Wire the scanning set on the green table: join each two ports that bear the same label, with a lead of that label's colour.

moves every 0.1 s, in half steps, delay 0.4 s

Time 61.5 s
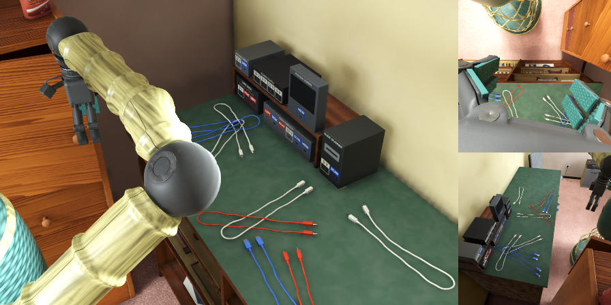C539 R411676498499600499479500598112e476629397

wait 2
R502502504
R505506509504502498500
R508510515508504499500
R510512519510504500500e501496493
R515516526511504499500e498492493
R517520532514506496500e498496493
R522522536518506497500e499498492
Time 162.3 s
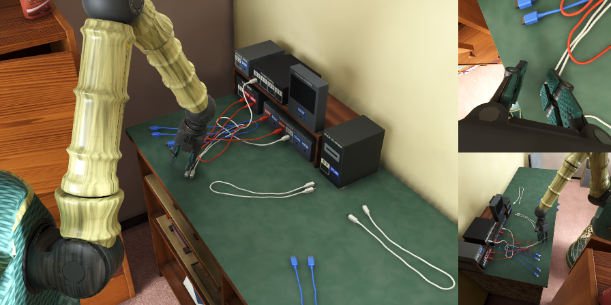C539 R457749556469593522592535484036e440594488

R529502493
R529500493
R526498493
R517494496
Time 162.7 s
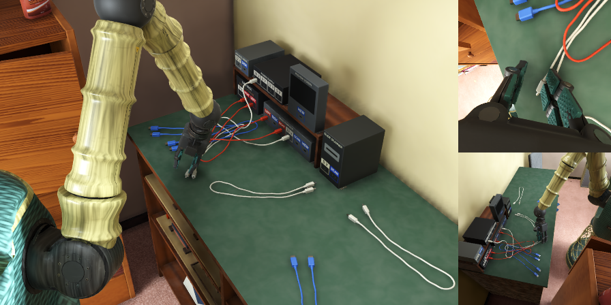C539 R460751555468592522592535484036e446595487

R506486499497498497513
R503474505486494486500e431492518
R506468508471488473525e388498534
R508480509466484466500e361516558
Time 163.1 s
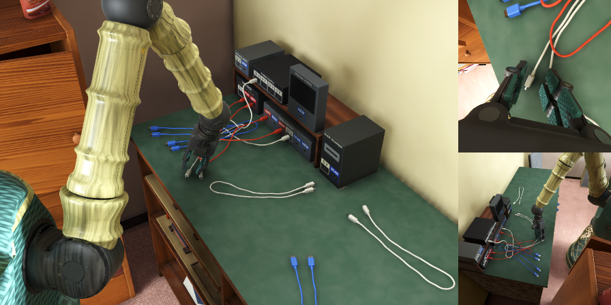C539 R466751553468592522592535484036e449596487

R509496510467482465505e351538573
R509504508472484471500e381542565
R506506505480490481500e423534543
R504504501491494490500e458520522
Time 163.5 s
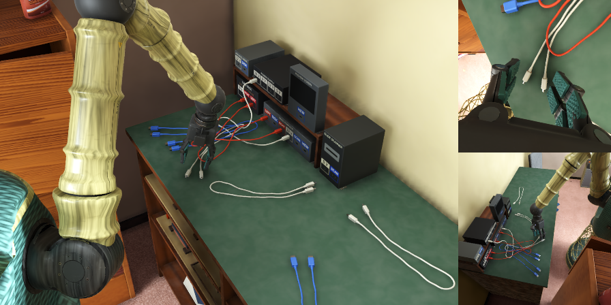C539 R468746554480598507597521486062e436595490

hold
hold
hold
hold
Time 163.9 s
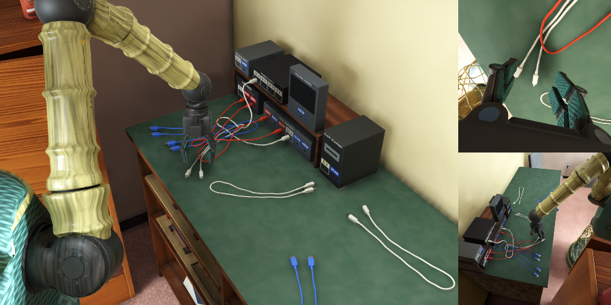C539 R469746556499599488600500495066e410603503

hold
R498502499
hold
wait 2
R503516500500490500460
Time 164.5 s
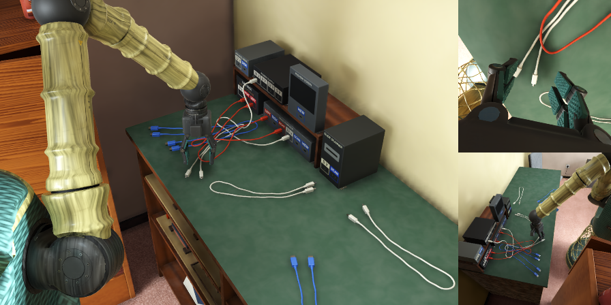C539 R469746556499599488600500495066e409603504

R506532499500480500460
R506538499500484500460
R502532501500490500500
R498524499
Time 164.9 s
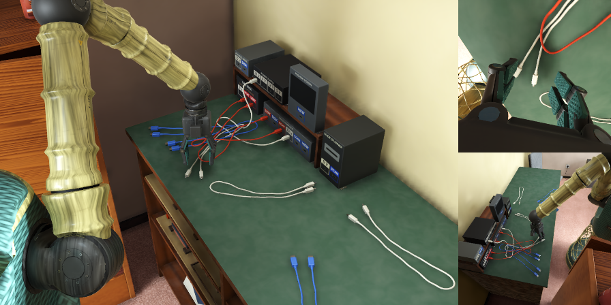C539 R469747556500599488600500496066e410604504

R498518499501500498468
R500514500501500498473
hold
hold
